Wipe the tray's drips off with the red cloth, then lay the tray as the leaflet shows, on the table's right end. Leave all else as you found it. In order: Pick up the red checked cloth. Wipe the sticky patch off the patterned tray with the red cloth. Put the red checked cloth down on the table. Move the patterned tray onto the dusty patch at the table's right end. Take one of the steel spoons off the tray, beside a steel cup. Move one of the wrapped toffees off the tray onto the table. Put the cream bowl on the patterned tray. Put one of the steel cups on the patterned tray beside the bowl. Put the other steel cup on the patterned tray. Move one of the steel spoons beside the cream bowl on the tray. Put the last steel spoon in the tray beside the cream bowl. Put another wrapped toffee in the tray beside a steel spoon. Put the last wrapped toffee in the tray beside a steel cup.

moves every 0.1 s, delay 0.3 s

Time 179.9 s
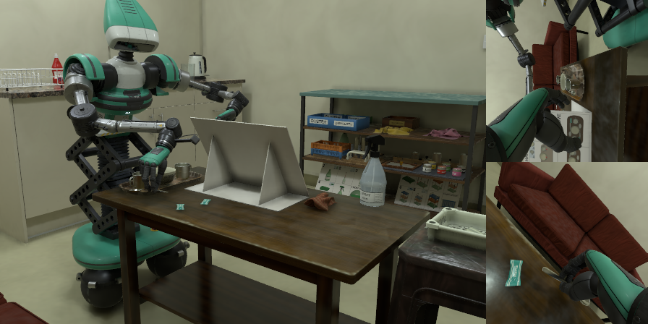C513 R426602614488598486462482409004t515538625i525557626m506557626r490543556l478541551e358554658 L478584724519574436596500529070t515496625i524411626m506411626r490460566l478461559e464543837

R496487523486477502500e472492491
R495487526487478501500
R494489532487479499500
R492491538488480498500
R490493544489481496500
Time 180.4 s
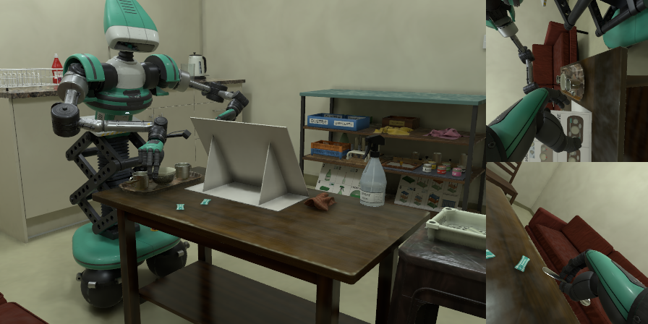C513 R424595624497590457501457410004t515538625i525557626m506557626r490543556l478541551e342553653 L478584724519574436596500529070t515496625i524411626m506411626r490460566l478461559e464543837

R489494550490483495500
R488495554490484493500e486503502
R488495556490484493500e491504503
R487496557491484493500e493507504
R487496557491484493500e496511506
